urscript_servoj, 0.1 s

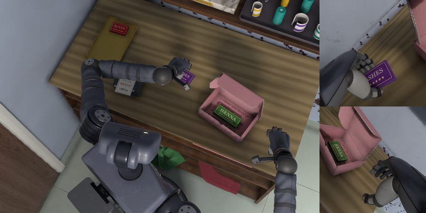R joints 66 65 -66 107 85 -48 -5, 554 -225 176, 12 12 -99, 71 69 17, 52, tips 15 13 124, 21 80 125, 4 81 125, -12 81 121, -28 83 109. L joints 47 55 -52 123 29 -86 68, 530 253 135, 12 2 -99, -97 -22 -12, 50, tips 15 -13 125, 21 -78 125, 4 -78 125, -12 -79 121, -27 -74 109. Torso joints 665. Base. Camera -53 -334 1749, 23 31 -92, 74 -67 -4
servoj([1.1484, 1.1274, -1.1524, 1.8724, 1.4789, -0.8393, -0.0945]) # right
rq_move(117) # right
set_thumb([0.015, 0.013, 0.124]) # right
set_index([0.021, 0.080, 0.125]) # right
set_middle([0.004, 0.081, 0.125]) # right
set_ring([-0.012, 0.081, 0.121]) # right
set_little([-0.028, 0.083, 0.109]) # right
servoj([0.8131, 0.9681, -0.9141, 2.1529, 0.5120, -1.4949, 1.1870]) # left
rq_move(122) # left
set_thumb([0.015, -0.013, 0.125]) # left
set_index([0.021, -0.078, 0.125]) # left
set_middle([0.004, -0.078, 0.125]) # left
set_ring([-0.012, -0.079, 0.121]) # left
set_little([-0.027, -0.074, 0.109]) # left
set_torso([0.665])
set_base([0.000, 0.000, 0.0000])

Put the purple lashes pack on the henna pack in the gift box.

servoj([1.1489, 1.1281, -1.1516, 1.8729, 1.4808, -0.8396, -0.0949]) # right
rq_move(115) # right
set_index([0.021, 0.081, 0.125]) # right
set_ring([-0.013, 0.081, 0.121]) # right
servoj([0.8484, 0.8136, -0.9893, 2.2037, 0.4240, -1.6472, 1.2497]) # left
rq_move(161) # left
set_thumb([0.015, -0.025, 0.123]) # left
set_index([0.021, -0.071, 0.124]) # left
set_middle([0.004, -0.074, 0.125]) # left
set_ring([-0.012, -0.077, 0.121]) # left
set_base([0.000, 0.000, 0.0001])
